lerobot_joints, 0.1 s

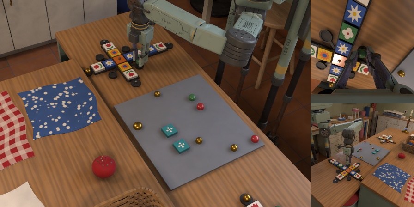R joints -31 106 81 116 72 91 85, 599 -210 43, 0 0 -100, -15 99 0, 24. Torso joints 553. Camera 1446 625 1054, -52 -45 -73, -70 72 5
{"j1.pos": -30.9, "j2.pos": 105.8, "j3.pos": 81.5, "j4.pos": 115.6, "j5.pos": 72.2, "j6.pos": 90.6, "j7.pos": 85.4, "grip.pos": 20, "t1.pos": 552.5}

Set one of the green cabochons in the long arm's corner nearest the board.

{"j1.pos": -30.8, "j2.pos": 105.6, "j3.pos": 81.9, "j4.pos": 115.5, "j5.pos": 72.5, "j6.pos": 90.4, "j7.pos": 85.5, "grip.pos": 0, "t1.pos": 552.5}
